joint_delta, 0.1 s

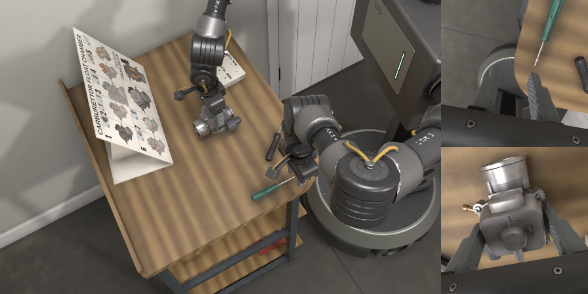R joints 103 11 -118 84 -66 16 -31, 575 -124 861, 0 0 -100, 24 -97 0, 72. L joints 114 26 -113 128 -68 10 22, 421 182 922, 0 1 -100, 22 -98 -1, 33. Torso joints 672. Base. Camera 623 654 1989, -3 -50 -86, -96 26 -12

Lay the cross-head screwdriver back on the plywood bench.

R499500500499500500499510 B500500500
